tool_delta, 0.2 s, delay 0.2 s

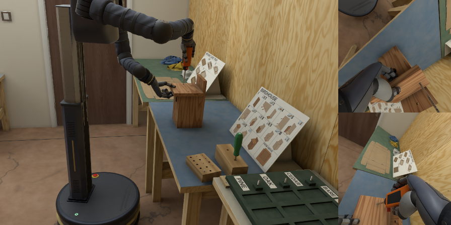R 106 356 1623, 2 100 1, 18 -1 98, 34, tips 0 20 122, 22 66 124, 6 73 124, -13 77 121, -28 88 110. L 53 515 1552, 98 1 20, 1 -100 0, 12, tips 15 -33 124, 24 -59 126, 5 -59 125, -10 -43 56, -22 -42 51. Base. Camera 723, 2 39 92, 100 -6 0

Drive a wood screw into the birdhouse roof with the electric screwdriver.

R498496520502501502485t519538488i498486496m499489498r500494499l500501500 L499500501500500500488t504467484i495522490m501514493r500500500l500500500 B500500500
